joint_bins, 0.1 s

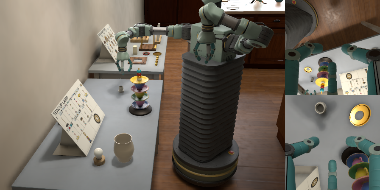R joints 90 58 -88 90 -127 113 69, 516 -385 949, 0 0 -100, -28 96 0, 57, tips 0 -37 146, 32 18 146, -32 18 147. L joints 124 48 -90 97 -120 144 53, 437 273 1199, 0 0 -100, 57 82 0, 41, tips 0 28 146, 25 -15 146, -25 -15 146. Torso joints 351. Base. Camera 1513 1144 1704, -53 -71 -47, -79 62 -3

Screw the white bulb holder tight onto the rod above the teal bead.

119 131 129 124 129 118 126 103 128 128 128 128 128 128 128 128 128 128 128 128 128 128 128 128 74 128 128 128 128 128 128 128 128 128 128 128 128 128
